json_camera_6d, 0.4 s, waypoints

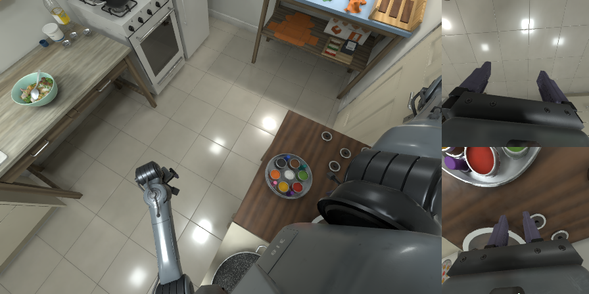R 492 236 813, -1 37 93, 76 -60 24, 32. L -240 166 785, 0 36 93, -69 67 -26, 94. Base. Camera 940, 0 -36 -93
{"right": {"position": [0.492, 0.236, 0.813], "rotation": [-0.646, -0.711, 0.277, 0.763, -0.599, 0.241], "gripper": 0.032}, "left": {"position": [-0.240, 0.166, 0.785], "rotation": [0.720, 0.647, -0.252, -0.694, 0.671, -0.260], "gripper": 0.094}, "base": [0.000, 0.000, 0.000]}

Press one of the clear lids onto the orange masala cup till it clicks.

{"right": {"position": [0.571, 0.257, 0.828], "rotation": [-0.646, -0.711, 0.278, 0.763, -0.600, 0.240], "gripper": 0.032}, "left": {"position": [-0.240, 0.166, 0.785], "rotation": [0.720, 0.647, -0.252, -0.694, 0.671, -0.261], "gripper": 0.094}, "base": [0.000, 0.000, 0.000]}
